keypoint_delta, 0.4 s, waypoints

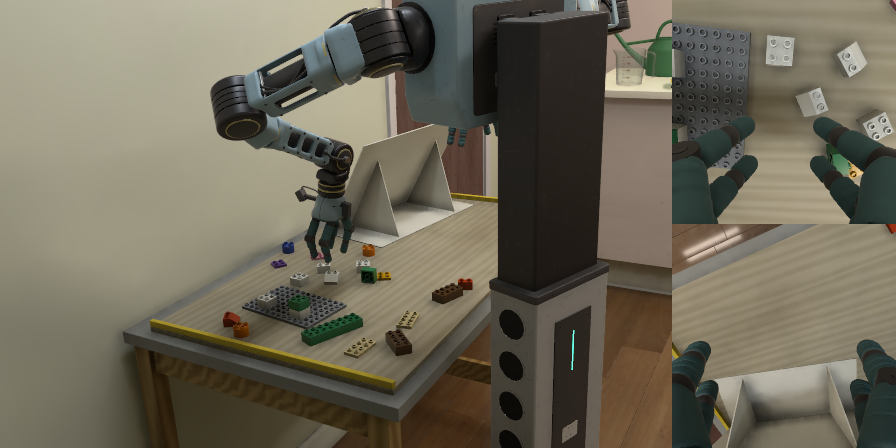R 315 417 1831, 0 100 0, -80 0 -60, 112, tips 19 -66 131, 19 66 131, -19 66 131, -19 -66 131. L -55 596 1573, -10 99 7, 56 0 83, 45, tips 18 31 131, 19 -31 131, -19 -30 131, -19 31 131. Base. Camera 1465, -2 32 95, 100 7 0

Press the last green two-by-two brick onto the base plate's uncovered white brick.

L548501517527499494485499540t500500500i500500500m500500500r500500500 B500500500
